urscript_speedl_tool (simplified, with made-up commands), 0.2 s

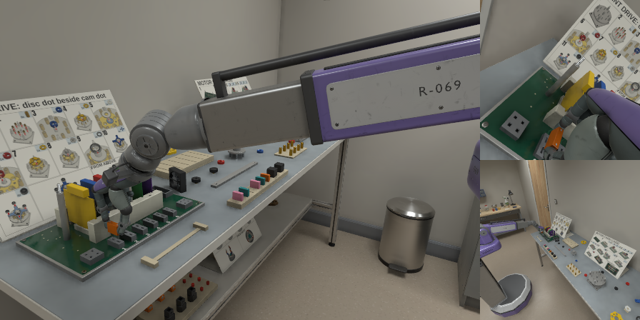R -243 338 592, -1 100 1, -86 -1 52, 7, tips 16 27 122, 16 66 123, 7 33 70, -8 29 64, -17 31 57. Base. Camera 394, 1 32 95, 100 -2 0

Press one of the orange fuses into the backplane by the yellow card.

speedl(in_tool([-0.003, -0.004, 0.013, -0.04, -0.01, 0.04]), a=5)
rq_move(255)
set_thumb([0.000, 0.000, 0.000])
set_index([0.000, 0.000, 0.000])
set_middle([0.000, 0.000, 0.000])
set_ring([0.000, 0.000, 0.000])
set_little([0.000, 0.000, 0.000])
set_base([0.000, 0.000, 0.00])
